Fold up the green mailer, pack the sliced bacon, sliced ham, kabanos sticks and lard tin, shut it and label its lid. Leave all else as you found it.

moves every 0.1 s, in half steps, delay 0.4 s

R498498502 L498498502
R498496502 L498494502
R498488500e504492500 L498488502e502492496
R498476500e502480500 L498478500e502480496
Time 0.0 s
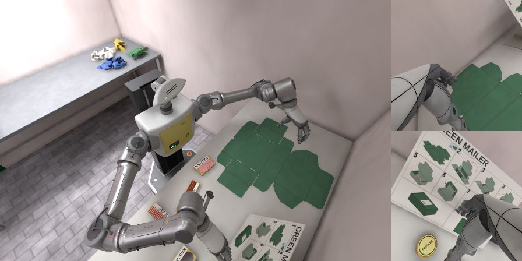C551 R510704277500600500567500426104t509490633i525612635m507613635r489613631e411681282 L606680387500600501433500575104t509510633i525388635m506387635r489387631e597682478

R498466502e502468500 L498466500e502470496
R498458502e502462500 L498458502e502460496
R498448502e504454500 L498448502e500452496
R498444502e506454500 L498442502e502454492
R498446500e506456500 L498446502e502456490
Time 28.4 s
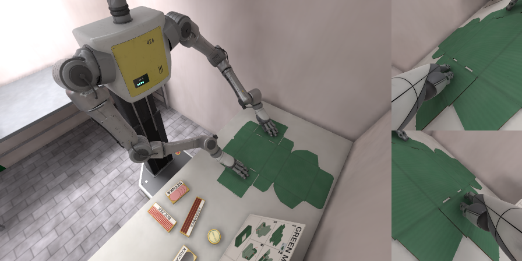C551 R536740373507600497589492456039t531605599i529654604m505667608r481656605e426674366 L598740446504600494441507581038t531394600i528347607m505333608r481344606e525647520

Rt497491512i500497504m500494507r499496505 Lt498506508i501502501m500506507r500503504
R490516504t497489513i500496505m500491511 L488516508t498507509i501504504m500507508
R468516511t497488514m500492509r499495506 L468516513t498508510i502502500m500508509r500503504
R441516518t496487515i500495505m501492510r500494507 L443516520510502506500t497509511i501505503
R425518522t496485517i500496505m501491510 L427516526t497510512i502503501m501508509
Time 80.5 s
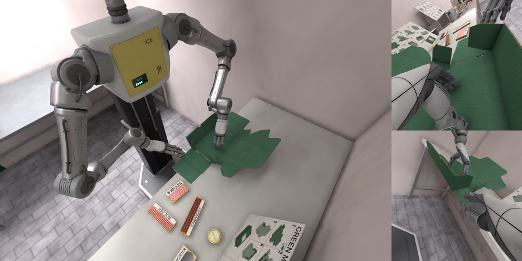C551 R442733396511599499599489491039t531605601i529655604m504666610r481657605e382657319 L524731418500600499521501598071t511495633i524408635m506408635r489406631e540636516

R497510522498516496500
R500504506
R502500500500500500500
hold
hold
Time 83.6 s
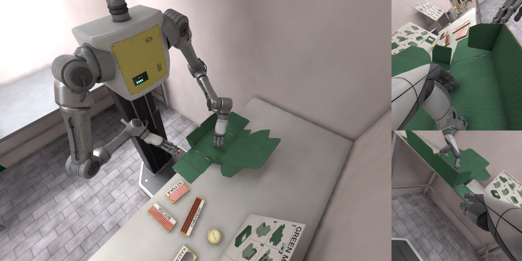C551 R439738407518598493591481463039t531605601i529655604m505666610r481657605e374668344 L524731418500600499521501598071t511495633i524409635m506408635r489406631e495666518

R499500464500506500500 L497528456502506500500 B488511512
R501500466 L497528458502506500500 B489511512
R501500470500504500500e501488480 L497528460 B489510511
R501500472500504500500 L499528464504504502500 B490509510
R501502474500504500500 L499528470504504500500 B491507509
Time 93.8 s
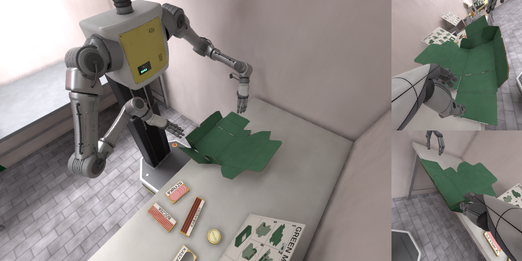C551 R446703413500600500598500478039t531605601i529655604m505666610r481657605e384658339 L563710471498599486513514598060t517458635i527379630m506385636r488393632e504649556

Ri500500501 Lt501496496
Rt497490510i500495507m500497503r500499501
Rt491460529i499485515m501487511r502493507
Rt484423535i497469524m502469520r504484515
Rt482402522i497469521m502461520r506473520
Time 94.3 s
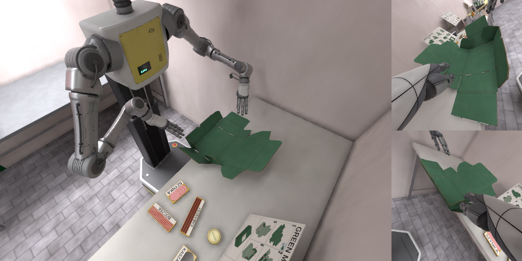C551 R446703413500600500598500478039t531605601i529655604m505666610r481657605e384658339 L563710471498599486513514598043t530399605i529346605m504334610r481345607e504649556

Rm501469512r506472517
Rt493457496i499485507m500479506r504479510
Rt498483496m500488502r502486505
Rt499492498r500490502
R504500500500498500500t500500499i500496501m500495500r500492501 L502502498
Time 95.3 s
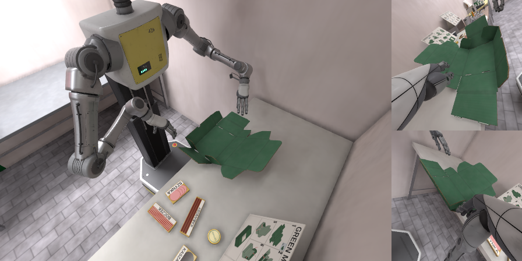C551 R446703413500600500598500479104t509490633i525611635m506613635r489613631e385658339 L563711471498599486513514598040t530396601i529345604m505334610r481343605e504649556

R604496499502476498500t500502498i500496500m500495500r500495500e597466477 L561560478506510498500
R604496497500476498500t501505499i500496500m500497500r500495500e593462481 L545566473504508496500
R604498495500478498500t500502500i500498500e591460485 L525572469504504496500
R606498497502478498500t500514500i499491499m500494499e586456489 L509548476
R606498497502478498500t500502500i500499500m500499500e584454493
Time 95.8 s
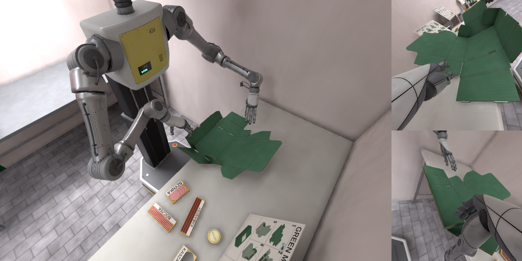C551 R472703412499600500600501497079t511502635i525597636m506597635r489599631e409654333 L580726466497600492521508597040t530396601i529345604m505334610r481343605e520652537

R606500497500478500500t500507500i500497500m500498500 Lm500499499
R600508497500478498500t499496499i500504500m500502500 Lm500501500
R574540498502484498500i500502500 L496498500m500501500
R544576495502490498500
R516600496t500499500e493540534
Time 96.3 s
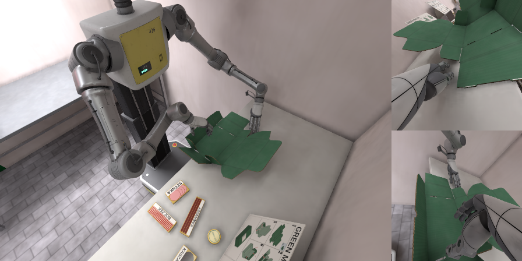C551 R501703412499600500598501518062t512512634i524590635m506591635r489594631e433644330 L588740460498600495525506597040t530396601i529345604m505334610r481343605e527654521

R502604496e485546536 Lm500501502
R494588500 Lm500500501
R492566500
R494550500
R496538500
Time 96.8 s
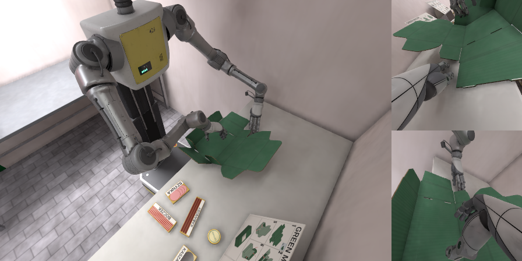C551 R518716411499600500595501530069t512508633i525593635m506593635r489594631e442643335 L587740460499600495525506597040t530396601i529345604m505334609r481343605e527655522

R494526498m500501501
R492526498i501503500
Ri501504500m500502501
hold
Rt500501501i501505500
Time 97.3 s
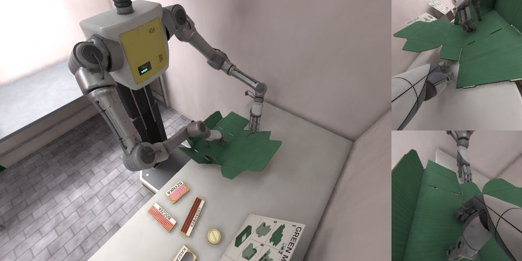C551 R519731411501600501595499530068t512508633i524591635m506592635r489594631e439651341 L587740460499600494525506597040t530396601i529345604m505334610r481343605e527655522

Rm500503501 L500498500m500500499
Ri501506500 L496502488496500502500
Rt500501501m501504502 L491510464486500504500
Ri502507501 L486514450480500505500
L484512449478500505500m500500501
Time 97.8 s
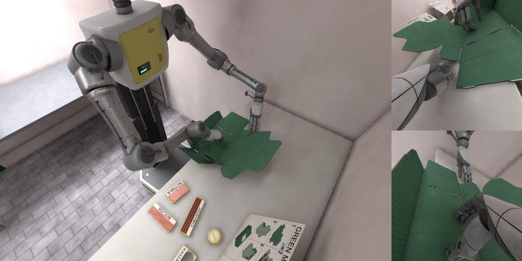C551 R519731411501600500595499530068t512508634i524591635m506592635r489594631e439651341 L587740460499600494525506597040t530396601i529345604m505334610r481343605e527655521

Rm501505502 L483494467484502504500i500501501
Ri501505500 L478472497496506500500
Rt500503500i500501500m500502501 L473454519506510498500i501500500
Rt500508500i499497500m500499500 L465450519512514496500
Rt500514500i499494500m500497500 L458454513514514496500i501498499
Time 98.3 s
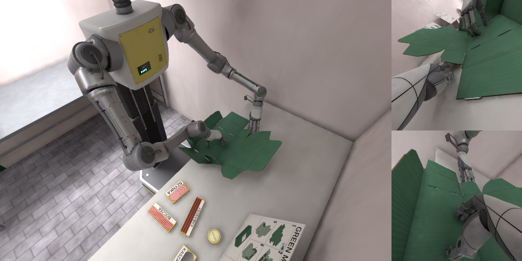C551 R519731411501600500595499530069t512508634i525594636m506592635r489594631e439651341 L584742450495598480524520595040t530395601i528345604m505334610r481343605e527657515

Rt501514500i499494500 L452460509514512496500
Rt500512500m500498500 L446466504512506496500
Rt500510500i500496500m500499500 L442472500510498498500
Rt500509500 L440480494506490498500
Rt500508500i500497500 L438490486502488500500
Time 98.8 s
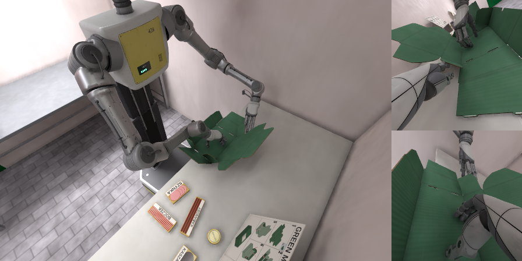C551 R519731411500600500595499530069t512508634i525593636m506591635r489594631e439651341 L576731454496599489534512593040t530395601i529345605m505334610r481343605e523656526

Rt500507500m500500501 L441500476500488500500i503498498
Rt500506500i500498500 L447508466500488500500i501498497m503499498
Rt500505500i500499500m500501501 L455516459500486500500
Rt500504500 L459524455500488500500
Rt500503500 L471522463500490500500i499499498m502499499e471528473
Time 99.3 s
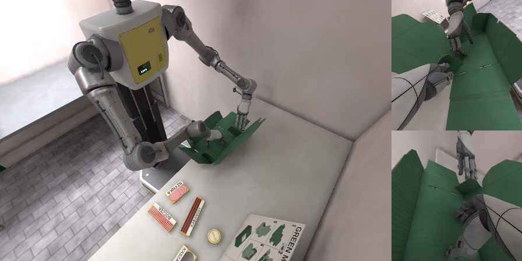C551 R519731411500600500595500530069t511507634i525593635m506591635r489594631e440651341 L561726453498600495529505596039t530395601i529345605m502336612r481343605e514657537

L487512482
Ri500499500 Li500499498
Rt500502500m500502500
hold
Rm500502501 Lm499500501
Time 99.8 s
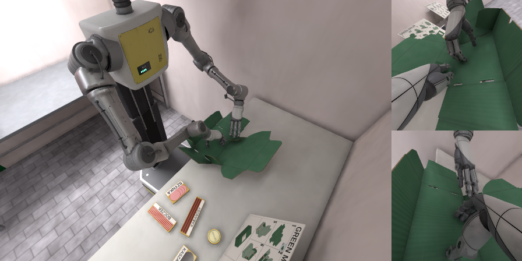C551 R519731411501600500595499530069t511507634i525593635m506592635r489594631e440651341 L551731444498600495518505598039t530395601i529346607m506334609r481343605e504663534

Ri500500501 L502494516500504500500
L507482546500510500500
L524478563500516500500m499503503
L548482555500518500500m499504504
L563492542500516500500m500500499
L565500534500510502500
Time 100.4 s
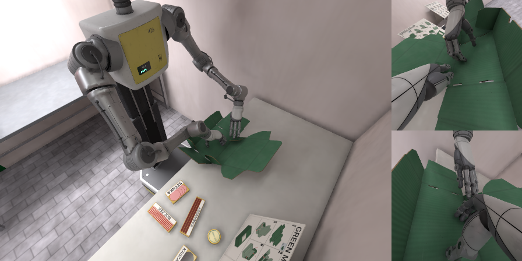C551 R519731411500600501595499530069t512507633i525594635m506592634r489594631e439651341 L551730445499600495519506598039t530395601i529348608m505333609r481343605e503663535

L539504549498498502500
L498504578498482500500
L463504599498472500500e420490578
L449504605498472500500
L445504598498474500500
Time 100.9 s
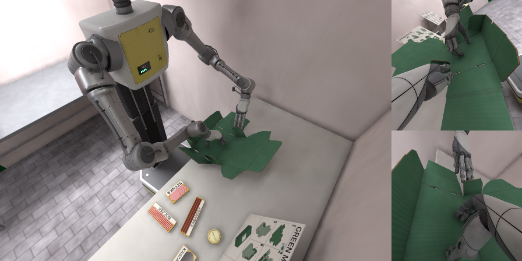C551 R519731411501600501595499530069t511507633i525593636m506591635r489594631e439651341 L563727458498600494532506595038t530395601i529348608m505335611r481343605e514655540

L439502592500476500500
L433502588500478500500
L429500590500480500500
L423504584500480500500
L416508569500478500500e393476535
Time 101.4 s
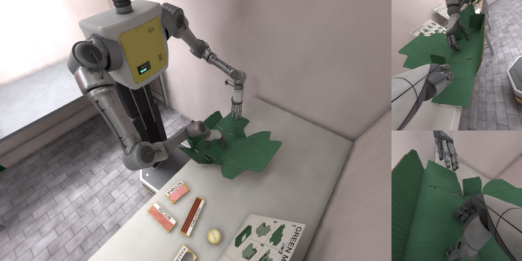C551 R519731411501600501595499530069t512507633i525593636m506592635r489594631e439651341 L556728481499600491512509599038t530395601i529348608m505334610r481343605e496651557

L407516541500478500500e387488517
L398524511502480500500e388498499
L394530489502482500500e390506485
L395530479500482500500e389510473
L417524481500486500500
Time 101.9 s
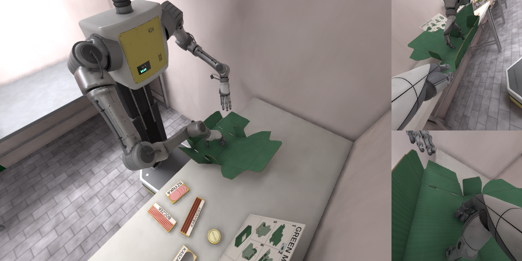C551 R519731411501600501595499530069t511507633i525593636m506591635r489594631e439651341 L537729503501600491492509599038t530395601i529348608m505334610r481343605e471643571

L458512491
hold
L502500498
L502500498500500502500
hold
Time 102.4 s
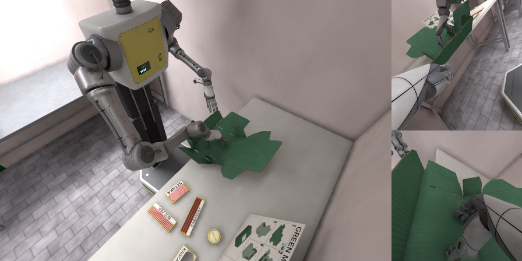C551 R519731411501600501595499530069t512507633i525594636m506592635r489594631e439651341 L512736503503600491475509597038t530395601i529348608m505334610r481343605e442644568

hold
hold
hold
L504500498
hold
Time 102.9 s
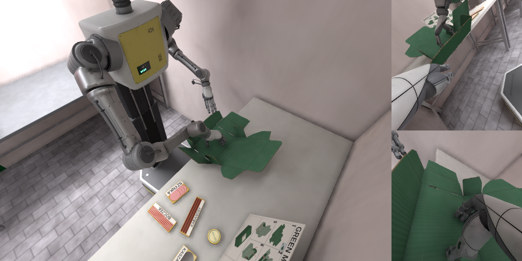C551 R519731411501600501595499530069t512507633i525593636m506592635r489594631e439651341 L511737502502600491475509596038t530395601i529348608m505334610r481343605e441644567

hold
hold
L497502472500498500500
L498502450
L517492453500502500500
L541480471500508500500
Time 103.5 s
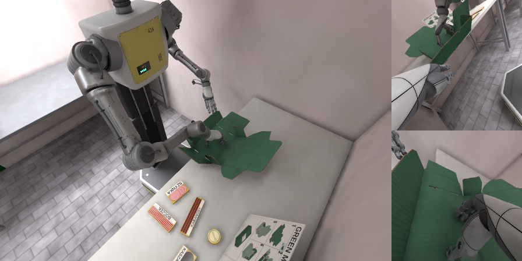C551 R519731411501600501595499530069t512507633i525594636m506592635r489594631e439651341 L511737502502600491475509596038t530395601i529348608m505334610r481343605e442644567

L559476482500518500500e570508510
L562478486500524500500e590504517
L563480484500528500500e602500515
L561482478500532500500e606500509
L559484470500534500500
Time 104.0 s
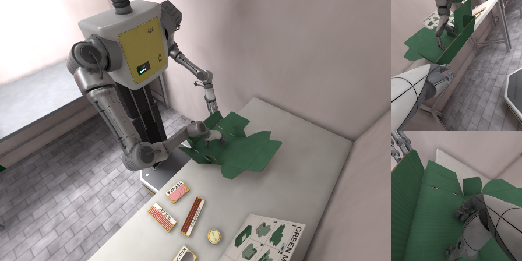C551 R519731411501600501595499531069t512508633i525594636m506592635r489594631e439651341 L516734493502600491478509597038t530395601i529348608m505334610r481343605e445649564

L555488464500534500500r499499499
L551488458500534500500m499499500
L543490451500536502500
L534492443500538502500m499498498
L524494439500538500500m499501501
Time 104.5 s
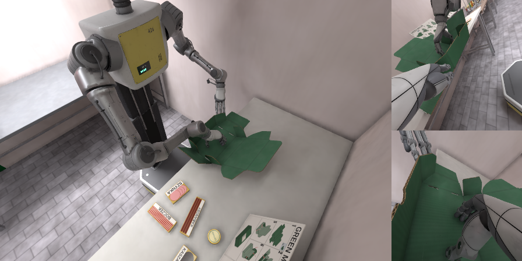C551 R519731411501600501595499530069t512507633i525593636m506592635r489594631e439651341 L532730488500600491506509599038t530395601i529348608m505336611r481344605e470649566

L510498434500536500500m499497496
L496504436500534500500m499496494
L476514445500530500500i500497496m500496494
L463520459500522500500i501496495m500501500
L471516479500512500500
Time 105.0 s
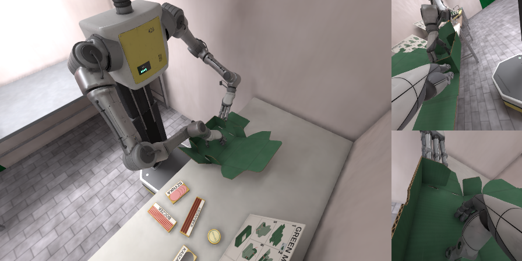C551 R519731411501600501595499530069t511507633i525593636m506591635r489594631e439651341 L541728474497600492539508592036t530395601i529348608m505338615r481343605e495651558

Li502496494m500501500
Li502496494m500495493
Li502496494
Li502497493
L502498502500498500500i502497493
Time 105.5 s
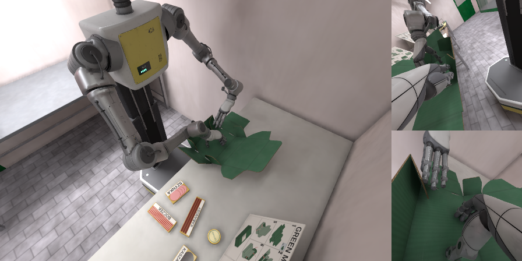C551 R519731411501600501595499530069t512507633i525593636m506592635r489594631e439651341 L535732464495600493556509582036t530395601i528347608m504340617r481343605e503655549

L517488519500490500500i501498494
L531478539500478500500
L522478557500470500500i501499499m500501500e463482543
L504488564500466500500i501500501m500497496
L488496564500464500500i500501504
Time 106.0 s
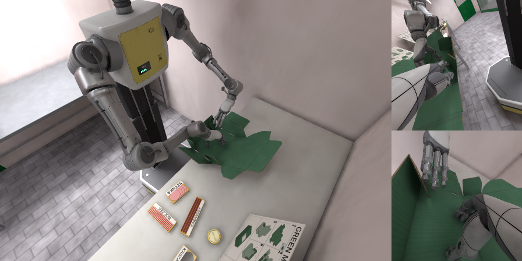C551 R519731411501600501595499530069t512507633i525593636m506592635r489594631e439651341 L536732464495600493555509583038t530395601i529344602m504338615r481343605e503655549

L484502560500462500500i499502505
L486508554500462498500
L489510548500464498500
L491512546500464500500
L489512542500464500500
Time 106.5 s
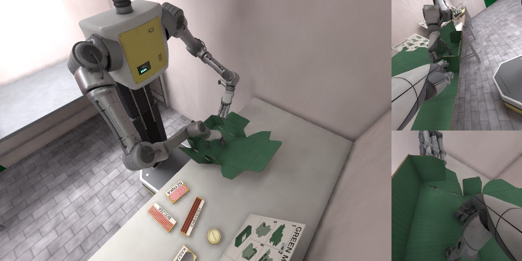C551 R519731411501600501595499530069t512507633i525593636m506592635r489594631e439651341 L539728480497600491529509595039t530395601i530343601m504339615r481343605e492651560

L481514535498464498500
L471516527496464498500
L459520517494464498500
L452522511494464496500
L448522506494464496500e389514469
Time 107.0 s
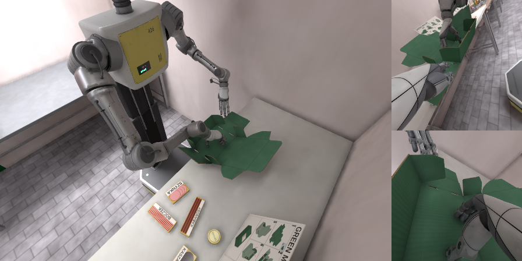C551 R519731411501600501595499530069t512507633i525593636m506592635r489594631e439651341 L536731492500600490496510599038t530395601i529345604m504338615r481343605e474649566

L446522504492464496500e391512461
L446522504492466496500e395508457
L450522504492468496500
L470514503496478498500
hold
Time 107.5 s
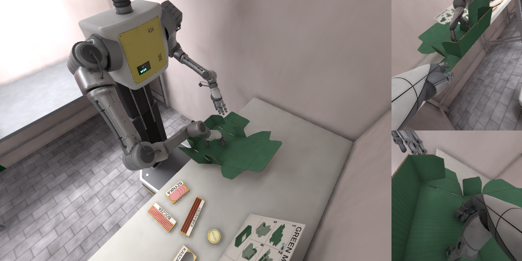C551 R519731411501600501595499530069t512507633i525593636m506592635r489594631e439651341 L525736496506599485464516592038t530395601i529345604m504338615r481343605e450651563

L500500498500500500500
hold
hold
L487518478498484498500
L475538455496468496500e437530414
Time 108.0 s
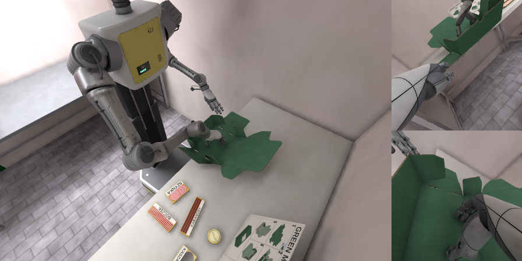C551 R519731411501600501595499531069t512508633i525594636m506592635r489594631e439651341 L517740497511598483447521582038t530395601i529345604m504338615r481343605e431652555

L470548443494464496500e437532398
L478548445496468496500e455528409
L501542454498480496500e488528436
L523530463
L537516465
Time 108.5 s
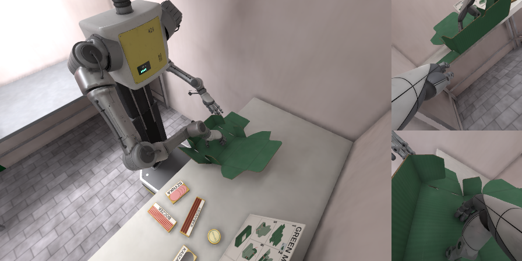C551 R519731411501600501595499530069t512507633i525594636m506592635r489594631e439651341 L514745491515597482437524574038t530395601i529345604m504338615r481343605e425655547

L539504465
L535488473502500502500
L530474487506502504500e507512474
L526466503506506506500e516502512
L526462513504512504500e532494555
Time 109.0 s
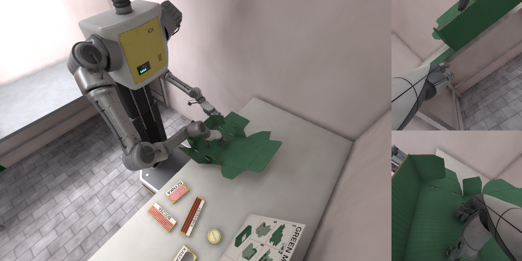C551 R519731411501600501595499530069t512507633i525594636m506592635r489594631e439651341 L518752480519597482429526565038t530395601i529345604m504338615r481343605e423662531

L529464519502522502500i499499498e563482602
L531468521500532500500
L531472519498538500500i499497496
L530476513498540502500
L528476507498540502500
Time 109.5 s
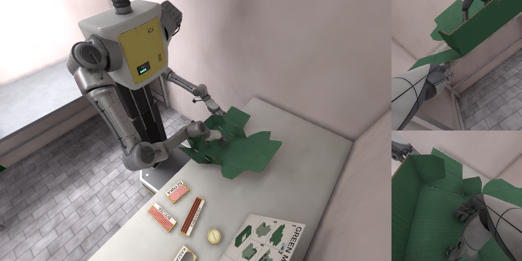C551 R519731411501600501595499530069t512508633i525594636m506592635r489594631e439651341 L525746479515598485432521571037t530395601i529347607m504338615r481343605e428665531

L526476501498540500500i501497496e632448580
L524476497498540500500e630446560
L522474493500540502500e627448544
L518474487500540502500i501499499e619452528
L515476478498540502500e604464511
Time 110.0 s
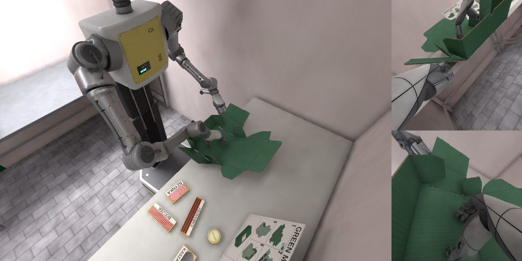C551 R519731411501600501595499530069t512507633i525594636m506592635r489594631e439651341 L532739483509598482460520589037t530395601i528346606m504338615r481343605e455655559

L509478468498540502500
L501480464500538502500
L499486474500524500500i503497498
hold
Li503496495
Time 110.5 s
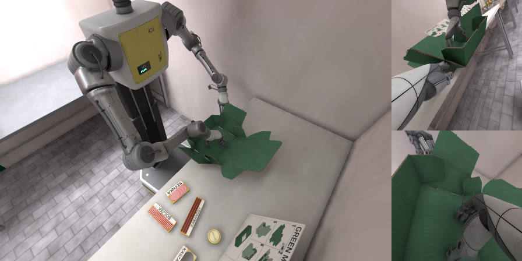C551 R519731411501600501595499530069t511507633i525593636m506591635r489594631e439651341 L537734479502598479494521598037t530395601i527347606m504338615r481343605e485644568

L498500502i503497497
L498506514500486500500i503497496
L495512526500472500500
L491516528500466500500i502499498
L487518526500466500500
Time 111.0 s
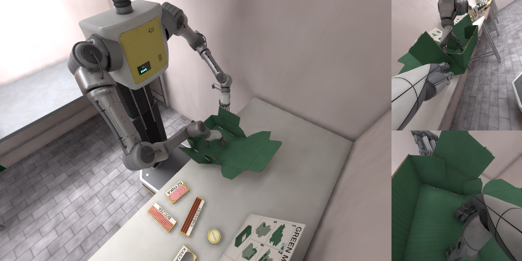C551 R519731411501600501595499530069t512507633i525593636m506592635r489594631e439651341 L537732475499598479507521598038t530395601i528345605m504338615r481343605e494643567

L481518533500466498500i501500500
L473514547500470498500
L464508569500482498500i500500501
L459500583502492498500i499502502
L458482577504496500500i498502503
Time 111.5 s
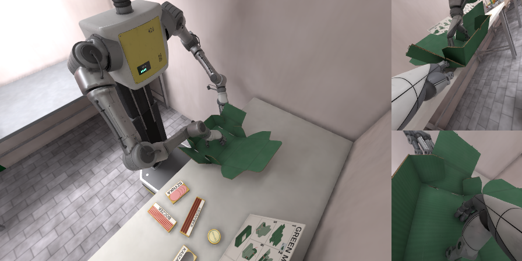C551 R519731411501600501595499530069t512507633i525593636m506592635r489594631e439651341 L535735482503598479483521596039t530395601i531343602m504338615r481343605e483644569

L458462553506498502500
L464436511510500504500e429478516
L469416477514500504500i500499499
L475406461518500505500i500499498
L477404457518500505500
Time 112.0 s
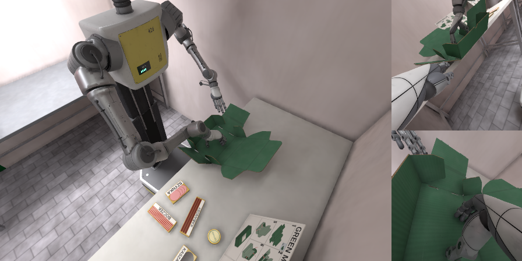C551 R519731411501600501595499530069t511507633i525593636m506592635r489594631e439651341 L526734499506598481471520594038t530395601i529344604m504338615r481343605e471635577

L479406457516498504500
L479412461514498504500i500499498
L487444476510500504500i500499498
Li500498497
L500498498
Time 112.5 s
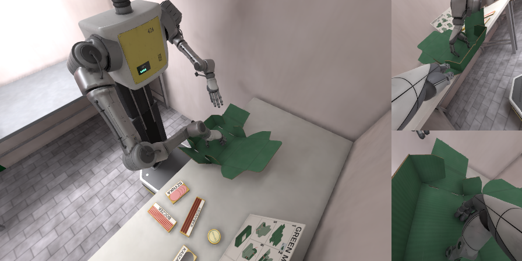C551 R519731411501600501595499530069t512507633i525594636m506592635r489594631e439651341 L518712494502600495470506595037t530395601i529346606m504338615r481343605e454634578

Li500497497
L500500498
R492526494 L502500494i501497496 B499500502
R490526488498502502500 L504500488500502500500i501498497e504512492 B498500505
R491526482498504502500 L508500484500504500500i500500499 B497500508
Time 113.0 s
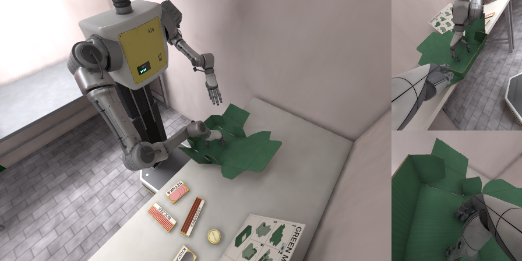C551 R519731411501600501595499530069t512507633i525594636m506592635r489594631e439651341 L516702490500600500470500595037t530395601i528347608m504338615r481343605e452635577

R491526476498506502500 L511500480500504500500i500501501 B497500511
R491526472500506502500 L515500474500506500500 B495500514
R491526466500508502500 L519500469500506500500 B494500516
R491526462498508502500 L519500467500508500500 B493500518
R489526460498510502500e482502491 L519500465500508500500 B493500521
